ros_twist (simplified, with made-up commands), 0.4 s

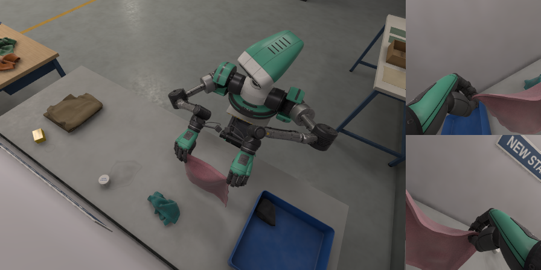R 615 -119 321, 33 8 -94, 94 -13 32, 0, tips 16 42 123, 21 57 125, 4 54 124, -13 51 122, -27 54 110. L 627 105 369, 29 2 -96, -96 -5 -29, 0, tips 16 -42 123, 21 -58 126, 4 -55 124, -12 -52 122, -27 -54 109. Base. Camera 987 130 1161, -52 -24 -82, -49 87 5

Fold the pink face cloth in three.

right_twist: {linear: {x: 0.014, y: -0.024, z: 0.032}, angular: {x: -0.22, y: 0.14, z: 0.18}}
right_gripper: {position: 0.000}
right_thumb: {thumb_x: 0.000, thumb_y: 0.000, thumb_z: 0.000}
right_index: {index_x: 0.000, index_y: 0.000, index_z: 0.000}
right_middle: {middle_x: 0.000, middle_y: 0.000, middle_z: 0.000}
right_ring: {ring_x: 0.000, ring_y: 0.000, ring_z: 0.000}
right_little: {little_x: 0.000, little_y: 0.000, little_z: 0.000}
left_twist: {linear: {x: 0.005, y: 0.000, z: -0.025}, angular: {x: -0.02, y: 0.05, z: -0.15}}
left_gripper: {position: 0.000}
left_thumb: {thumb_x: 0.000, thumb_y: 0.000, thumb_z: 0.000}
left_index: {index_x: 0.000, index_y: 0.000, index_z: 0.000}
left_middle: {middle_x: 0.000, middle_y: 0.000, middle_z: 0.000}
left_ring: {ring_x: 0.000, ring_y: 0.000, ring_z: 0.000}
left_little: {little_x: 0.000, little_y: 0.000, little_z: 0.000}
cmd_vel: {linear: {x: 0.000, y: 0.000}, angular: {z: 0.000}}
